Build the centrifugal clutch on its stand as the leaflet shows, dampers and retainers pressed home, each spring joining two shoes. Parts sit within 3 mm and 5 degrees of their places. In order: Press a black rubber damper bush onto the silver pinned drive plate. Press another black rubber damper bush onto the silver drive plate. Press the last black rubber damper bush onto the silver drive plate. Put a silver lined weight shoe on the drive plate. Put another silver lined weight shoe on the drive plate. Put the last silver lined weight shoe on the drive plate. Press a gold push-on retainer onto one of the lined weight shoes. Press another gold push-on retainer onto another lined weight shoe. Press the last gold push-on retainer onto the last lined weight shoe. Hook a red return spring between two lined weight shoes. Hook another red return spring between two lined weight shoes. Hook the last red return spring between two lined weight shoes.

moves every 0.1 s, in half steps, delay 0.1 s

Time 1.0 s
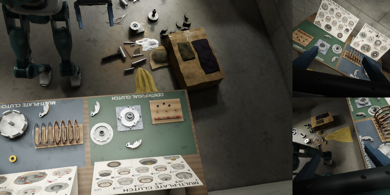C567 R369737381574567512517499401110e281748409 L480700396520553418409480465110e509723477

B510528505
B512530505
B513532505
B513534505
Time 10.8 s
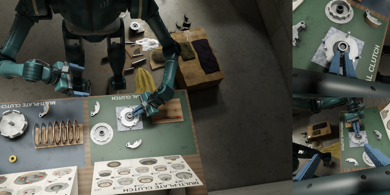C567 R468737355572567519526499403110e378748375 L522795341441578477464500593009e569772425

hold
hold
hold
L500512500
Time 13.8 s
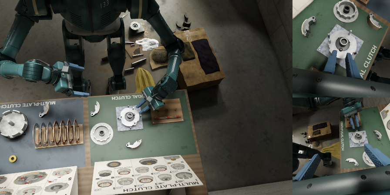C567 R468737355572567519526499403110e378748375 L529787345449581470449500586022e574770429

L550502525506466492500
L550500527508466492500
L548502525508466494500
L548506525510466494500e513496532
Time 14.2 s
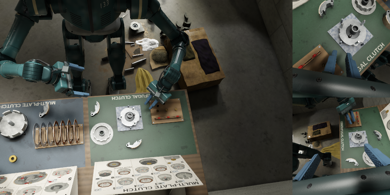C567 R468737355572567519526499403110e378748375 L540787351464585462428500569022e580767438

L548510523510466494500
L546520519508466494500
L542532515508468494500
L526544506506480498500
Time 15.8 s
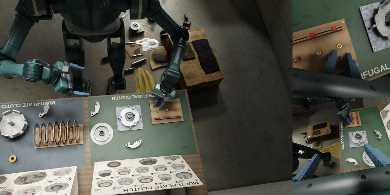C567 R468737355572567519526499403110e378748375 L554803355483591461408499539022e580770447

L500500500500500500478
hold
hold
hold
hold
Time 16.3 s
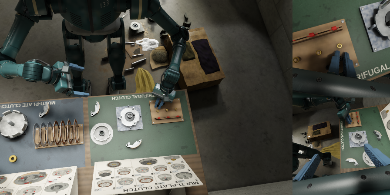C567 R468737355572567519526499403110e378748375 L554803355483591461408500539009e580770447

hold
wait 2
L498474498
L494446496
L476438486500496500500
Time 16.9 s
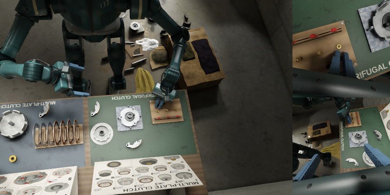C567 R468737355572567519526499403110e378748375 L553799354483591461408500538008e581769447

L452446473500490500500e477510442
L431464463500486500500
L421482457500484500500
L417490453500484500500
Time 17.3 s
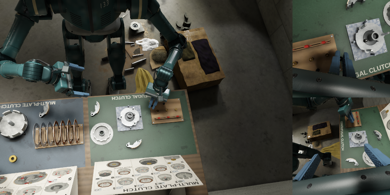C567 R468737355572567519526499403110e378748375 L539788347488591460404500529008e574771431

L417492453500484500500
L417494455500486500500e447502433
L425498459500486500500e459494443
L445510471498490500500e469496463
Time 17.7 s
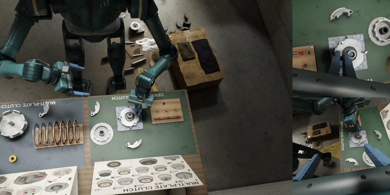C567 R468737355572567519526499403110e378748375 L523787338492591459402500519008e564772419

L464518481498494500500e484498482
L482514490e496498492
hold
L500502502500500502500
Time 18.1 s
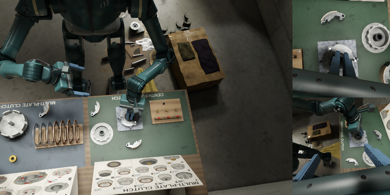C567 R468737355572567519526499403110e378748375 L516790334494591458401501515008e560771413

hold
L500500498
L500504488
L498508480
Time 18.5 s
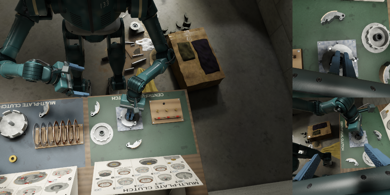C567 R468737355572567519526499403110e378748375 L516790334493591458401500515008e560771413

L498512484
L500514494
L500516498
L500516500
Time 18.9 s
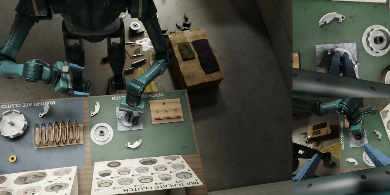C567 R468737355572567519526499403110e378748375 L516793331493591458401500515008e559771412

L500516500
L500514500
L500508500
hold
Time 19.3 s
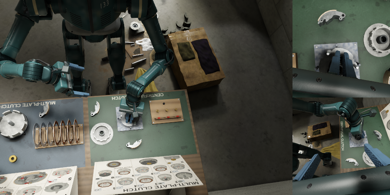C567 R468737355572567519526499403110e378748375 L516796331493591458401500515008e559772413

hold
L500512500
L500524500
L500528500
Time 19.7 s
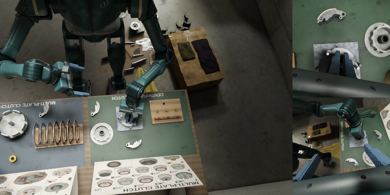C567 R468737355572567519526499403110e378748375 L516797331493590458401500515009e559773413

L502536500
L502538500
L502532500
L502518500
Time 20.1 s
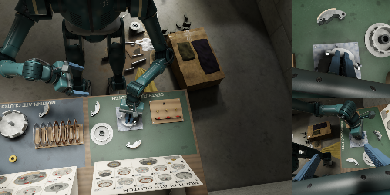C567 R468737356572567518526499403110e378748375 L516798331493590456401500515009e559773414

L502506500
L502498500
L500494500
L500492500
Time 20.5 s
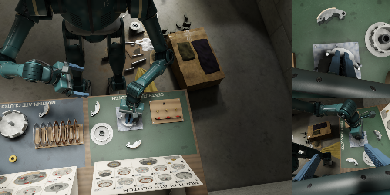C567 R468737355572567519526499403110e378748375 L516798331493591458401500515009e559773414

hold
hold
hold
L500498500
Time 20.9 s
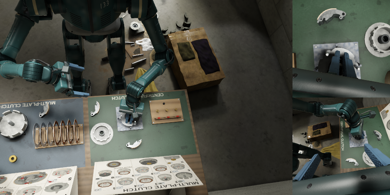C567 R468737355572567519526499403110e378748375 L516797331493591458401500515009e559773413

L500500500500500500510
L500500500500500500508
hold
hold
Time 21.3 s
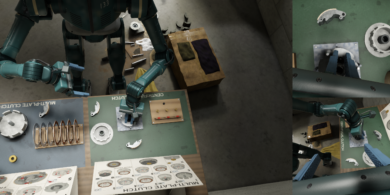C567 R468737355572567519526499403110e378748375 L516797331493590458401500515017e559773413

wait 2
R492498498500514500500 L500474500
R486494498500530500500 L506448504500500500505
R482492500500536500500 L526448520498496500500
R482494498500536500500 L549462535494494500500
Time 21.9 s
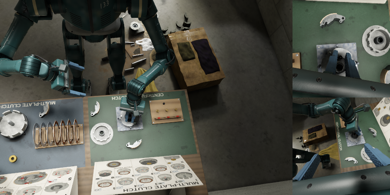C567 R466736355574567508511499401110e375748377 L517790332493590458401500515022e560771412

R484494496502536500500 L567480547490494500500e551504563
R482494496502536500500 L577494555488492502500
R480494498500536500500 L579500557488492502500
R482494498500536500500 L579500557488492500500
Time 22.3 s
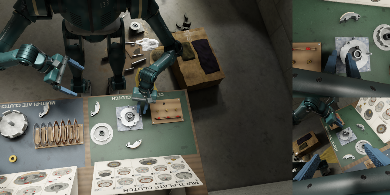C567 R462735354573567487483500401110e368746380 L533786343495587450400500509022e571770425

R482496496500536500500 L579500557490490500500
R482500496500536500500 L581502557490490500500
R484510498500532500500 L579506555488492500500e546458609
R486518498500526500500 L575512549488492500500e534456605
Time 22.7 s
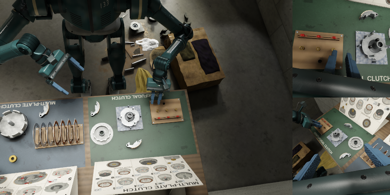C567 R457735354566567466455500411110e362744383 L553787357499581441400500501022e586762454

R492516500500514500500 L559524535492494500500
L542536519494496500500
L524546504
L510546496
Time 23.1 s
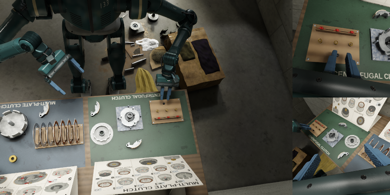C567 R456737354564567462449500414110e361745385 L562792362501578437400500498022e589758466

L502528494
L500510498
hold
hold
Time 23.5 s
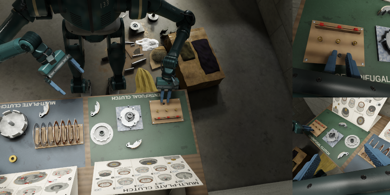C567 R456737354564567462449500414110e361745385 L563798361501578437400500498022e587760466

L502510496500498500500
L502520490
L502522492
L502520498
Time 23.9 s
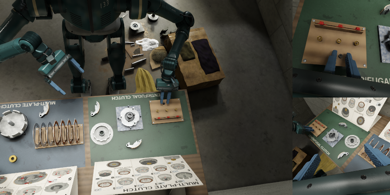C567 R456737354564567462449500414110e361745384 L563800360501578437400500497022e586762466

L500512500
hold
hold
L500500500500500500478
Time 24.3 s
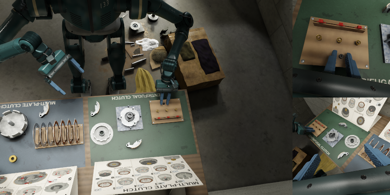C567 R456737354564567462449500414110e361745384 L563803360501578437400500497022e585763466

hold
hold
hold
hold
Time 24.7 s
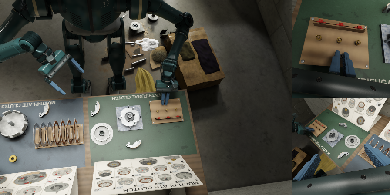C567 R456737354564567462449500414110e361745384 L563803360501578437400500497008e585763466

hold
L498472500500498500500
L492444498500496500500
L472440490500486500500
L450450483500476500500
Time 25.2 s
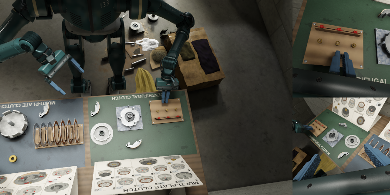C567 R456737354564567462449500414110e361745384 L562795359503578437400500494008e586762464

L438468479500470500500
L434486477500466500500
L430494475500466500500e440548407
L430494477500468500500e472500398
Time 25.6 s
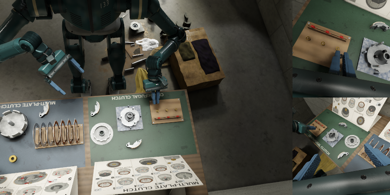C567 R456737354564567462449500414110e361745384 L547789355518578440404500471008e577773449

L432496479502466500500e498458388
L434496479502464502500e488450384
L430496477500466502500e462464389
L428496477500466502500e440478399
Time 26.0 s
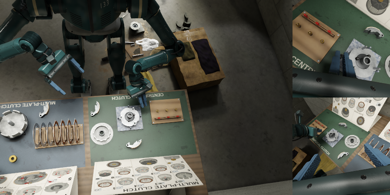C567 R456737354564567462449500414110e361745384 L532787349534578447415500447008e572769424

L428498477502466502500e432474405
L428502479502468502500e444436401
L442510483500472500500e457432419
L462518487500478500500e461464453
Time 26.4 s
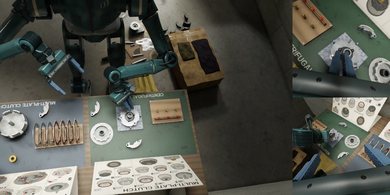C567 R456737354564567462449500414110e362745384 L517787344546577457432500427008e560760402

L478516494500488502500e476490480
L492506498
hold
hold
L502510496
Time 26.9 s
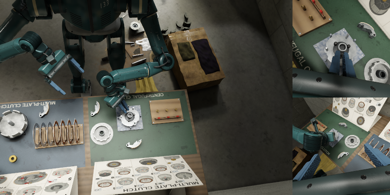C567 R456737354564567462449500414110e361745385 L513790343549578460438500422008e554755396

L504518494e504494498
L504518496e506488496
L502516498e504492498
L500518500e502494498
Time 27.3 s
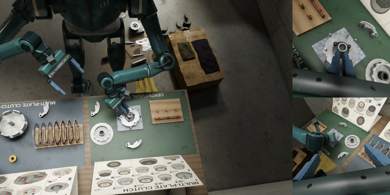C567 R456737354564567462449500414110e361745384 L513792342549577460437500422008e555754395

L500518500e502494498
L500510500
hold
hold
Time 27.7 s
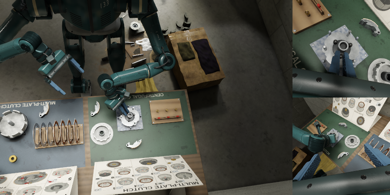C567 R456737354564567462449500414110e361745384 L513796342549578460437500422009e555753395

L500512500
L500524500e500498498
L500528500e500492496
L500538502e500500500
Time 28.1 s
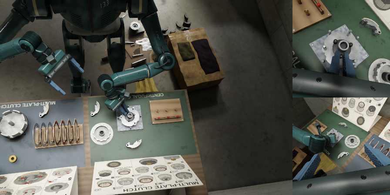C567 R456737354564567462449500414110e361745384 L513797342550577460438499422009e555753395

L500538502e500506502
L500532502e500506502
L500520502e504492498
L500506502e508478494
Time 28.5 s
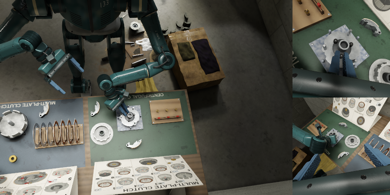C567 R456737354564567462449499414110e361745385 L513797342551576459438499422009e555751394

L500500502e506478494
L500494502504500502500e504482494
R500498500 Le502488496
hold
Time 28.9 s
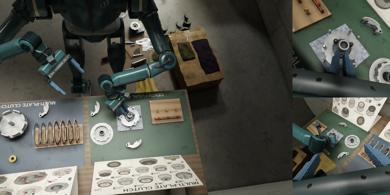C567 R456737354564567462449500414110e361745384 L513797342549578461437500422009e556747392

hold
hold
hold
L500500500500500500510e500490496
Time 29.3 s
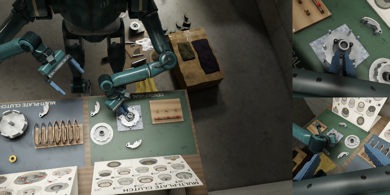C567 R456737353564567462449500414110e362745384 L513797342549578461437500422009e556746392

L500500500500500500508e500488496
hold
hold
hold
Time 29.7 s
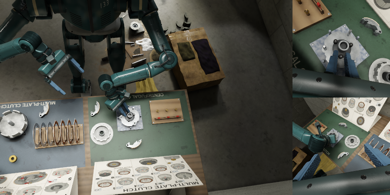C567 R456737354564567462449500414110e361745385 L513797342549578461437500422017e556744392

hold
L500474500e502470490
L496450502500502500523e506442484
L482448506500512502500e502436484
L466462511502522504500e498448488
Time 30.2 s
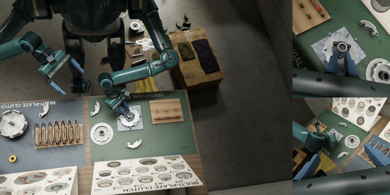C567 R456737353564567462449500414110e362745384 L513791342549578460437500423020e556738390

L458480513504528504500e496468492
L452494515506532504500e496490496
L450500515506532504500e494496496
L450500515504532504500e492498496
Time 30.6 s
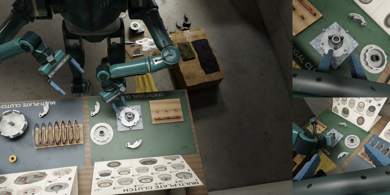C567 R456737353564567462449500414110e362745384 L504786345538580454422500437040e556731388

L450500515504534502500
L450500515506534504500
L450500515506532504500
L450502515504532502500
